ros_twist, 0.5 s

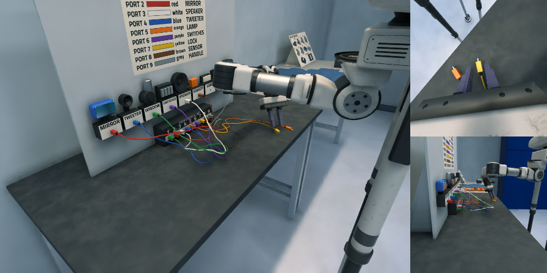R 524 -206 37, -38 28 -88, 59 81 0, 27. Base. Camera 159 731 497, 57 -68 -47, -78 -62 -4

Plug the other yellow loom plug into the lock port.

twist: {linear: {x: -0.001, y: 0.001, z: -0.032}, angular: {x: 0.00, y: 0.00, z: 0.00}}
gripper: {position: 0.027}
cmd_vel: {linear: {x: 0.000, y: 0.000}, angular: {z: 0.000}}
